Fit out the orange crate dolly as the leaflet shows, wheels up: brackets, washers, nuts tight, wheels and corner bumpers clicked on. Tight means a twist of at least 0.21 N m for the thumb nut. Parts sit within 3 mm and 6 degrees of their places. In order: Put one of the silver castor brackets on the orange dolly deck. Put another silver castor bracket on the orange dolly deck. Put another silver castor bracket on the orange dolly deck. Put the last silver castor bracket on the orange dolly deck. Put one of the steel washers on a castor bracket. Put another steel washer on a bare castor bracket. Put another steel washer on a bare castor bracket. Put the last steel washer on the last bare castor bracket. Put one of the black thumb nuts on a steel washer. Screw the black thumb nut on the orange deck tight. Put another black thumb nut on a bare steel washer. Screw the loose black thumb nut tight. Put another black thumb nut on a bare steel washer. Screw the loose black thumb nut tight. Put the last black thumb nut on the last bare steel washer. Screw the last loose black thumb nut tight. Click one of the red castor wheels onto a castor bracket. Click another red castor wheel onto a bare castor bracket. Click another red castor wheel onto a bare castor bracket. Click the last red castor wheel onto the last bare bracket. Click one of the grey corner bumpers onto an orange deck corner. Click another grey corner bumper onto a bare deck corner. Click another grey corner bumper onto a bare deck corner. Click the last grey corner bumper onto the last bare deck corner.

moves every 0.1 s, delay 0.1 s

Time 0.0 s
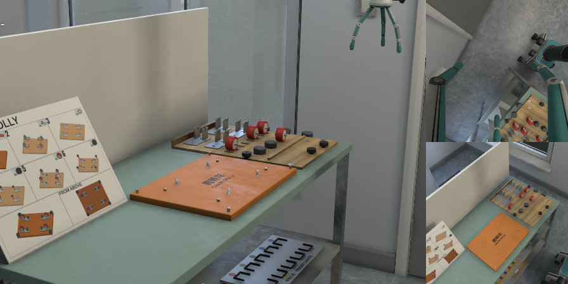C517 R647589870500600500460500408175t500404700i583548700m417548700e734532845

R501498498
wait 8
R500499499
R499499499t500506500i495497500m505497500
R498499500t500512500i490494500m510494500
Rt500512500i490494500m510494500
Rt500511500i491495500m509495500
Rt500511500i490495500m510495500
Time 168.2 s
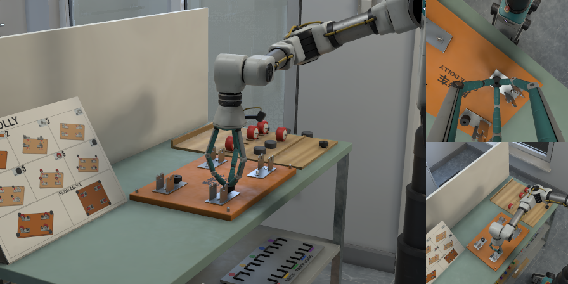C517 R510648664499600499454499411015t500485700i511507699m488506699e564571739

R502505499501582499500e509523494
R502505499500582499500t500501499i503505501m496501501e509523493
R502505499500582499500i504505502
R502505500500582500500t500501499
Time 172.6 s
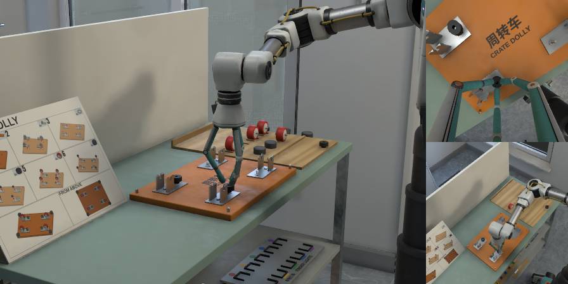C517 R511647664501600499600499505016t500485699i513507700m487507700e560558740

R501504499500444500500
R501508499500472500500
R501509499500511500500
R501505499500544500500
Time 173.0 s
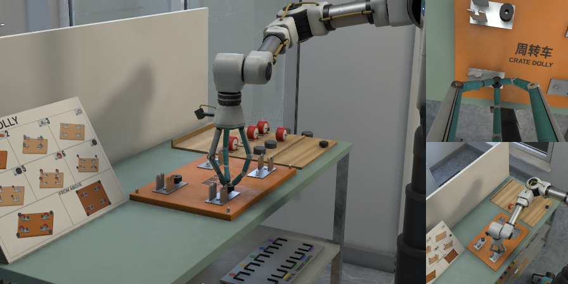C517 R511648664501600500576500566016t500485699i513507700m488507700e559554739

R500505499500566500500e504514501
R500504499500576500500
R500504499500580500500m498498501
R501504499501582500500
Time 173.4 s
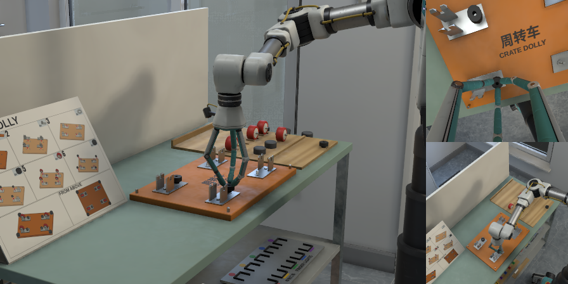C517 R510649664500600499599500516017t500485699i514506700m489509699e560558739

R501504500501582500500i497501499m497497501
R501504500500582500500e507519500
R501504500500582500500i497502500e507519500
R501504500500582500500m496498502e507519499
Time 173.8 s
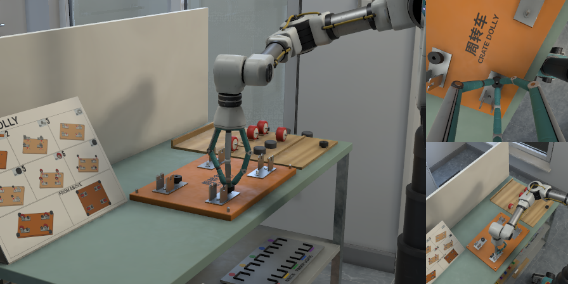C517 R511649664500600499575500434016t500485699i513507699m489508698e562563739

R501504500501582500500
R501504500501582499500
R501504500500583499500t500501501
R501504500500583499500m496498503
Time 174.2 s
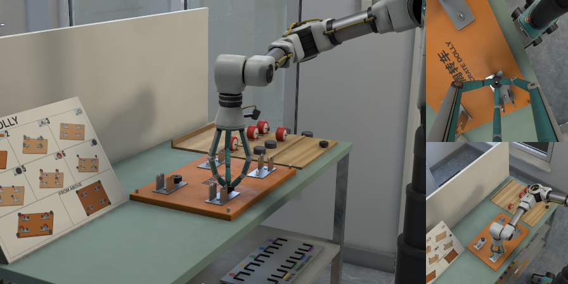C517 R510649664499600499497499400016t500485699i512507699m488507699e564569739

R501504500500582499500t500502500e508523495
R502505500500582499500i501499500e508523494
R502505500500582499500e509524493
R502505500500582499500t500503499m495499502e510525492
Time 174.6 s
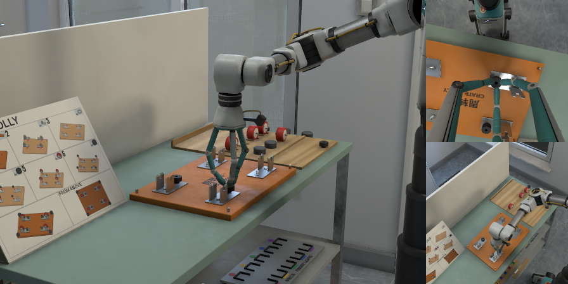C517 R510649664499600500420499439016t500484700i511508699m488506699e566576737

R502505499500582499500m495500502e511526490
R502505499500582499500t500503499e511527489
R502505499500582499500t500503499e512528487
R502505499500583499500t500503499e513529486
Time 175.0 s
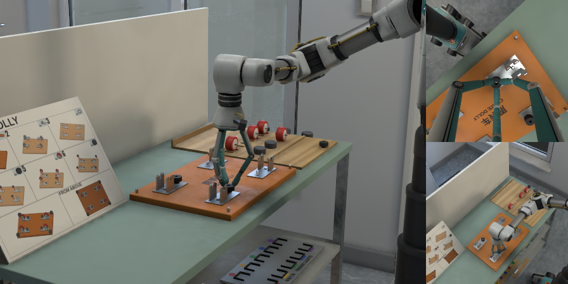C517 R510649664499600500403499523016t500485700i512507700m487507700e569583734

R502505499500583499500e514529485
R502505499500582500500t500503499e514530483
R502506499500582500500t500501500e515530481
R503506499500578500500t500499500e516530480
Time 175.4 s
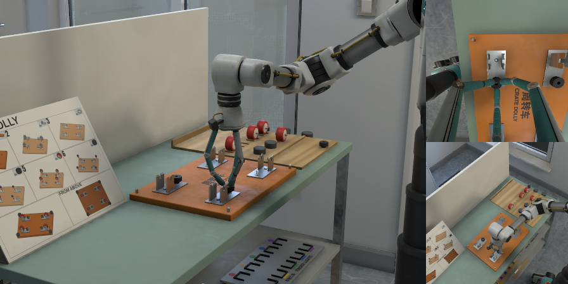C517 R510649664500600500457500590015t500487699i512507700m487508700e572591729

R503506499500558500500t500498501e513522485
R502505498500534500500
Rm496498502
hold
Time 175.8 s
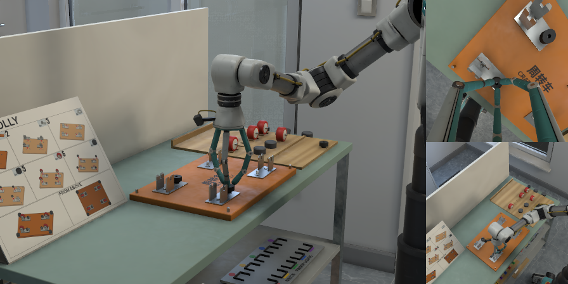C517 R510649665500600500523500597015t500487699i512507700m488508699e575598724

Rt500498500
Rm496497501
hold
R502500498t500498501
